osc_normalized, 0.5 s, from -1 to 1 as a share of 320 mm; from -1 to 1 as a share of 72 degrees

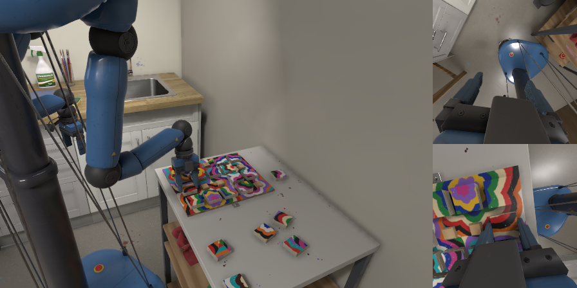R 281 -284 886, -12 -23 -97, -87 49 0, 53. L 147 224 934, 0 0 -100, 0 -100 0, 94. Base. Camera -391 -838 1571, 73 47 -49, 56 -83 5

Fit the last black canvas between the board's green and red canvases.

[-0.001, 0.000, -0.025, 0.000, 0.000, 0.000, -0.44, 0.000, 0.000, 0.000, 0.000, 0.000, 0.000, -1.00, 0.000, 0.000, 0.000]
